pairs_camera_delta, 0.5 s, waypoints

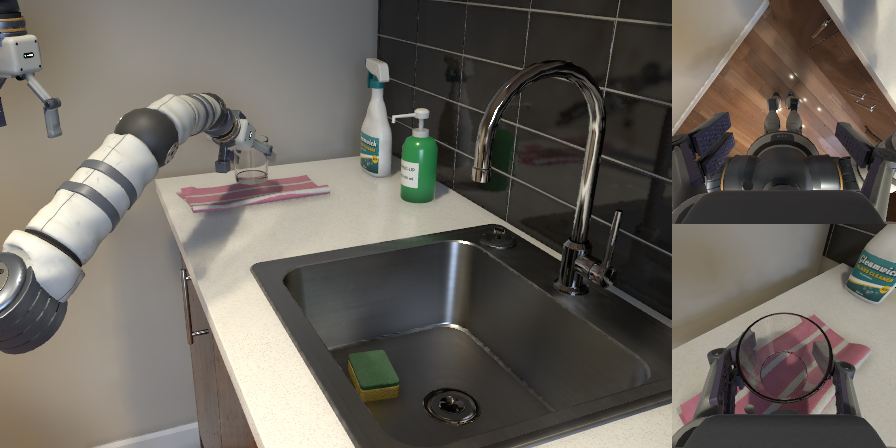R -183 -153 1386, 24 24 94, 96 11 -27, 76. L -491 -143 989, 0 92 39, 92 15 -37, 120. Camera 1392, 0 -92 -39

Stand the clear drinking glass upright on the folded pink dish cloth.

R: position x=-2 y=+24 z=+21 rotation rx=-0.1 ry=-0.5 rz=-0.3 grip=-6 | L: position x=+0 y=+0 z=+0
